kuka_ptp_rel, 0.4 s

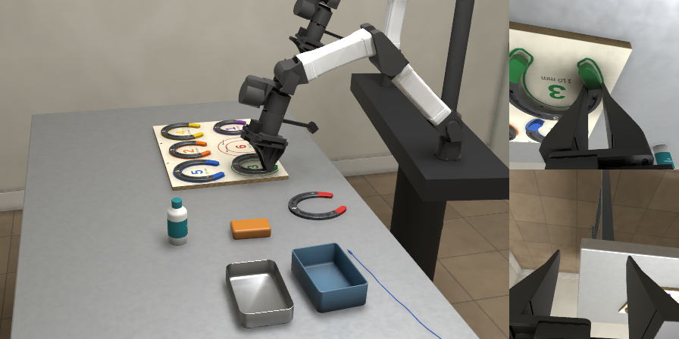R joints 13 -5 117 45 91 2, 352 -231 103, 38 7 -92, -19 98 0, 75. L joints -7 46 64 50 95 18, 559 364 30, 32 13 -94, -44 90 -2, 17. Camera 748 1897 778, -9 -89 -44, -100 9 2

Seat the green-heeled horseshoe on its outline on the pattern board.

L: PTP_REL {A1 0.32, A2 0.87, A3 -1.10, A4 0.16, A5 0.80, A6 -0.01}
L: GRIP(33.7)
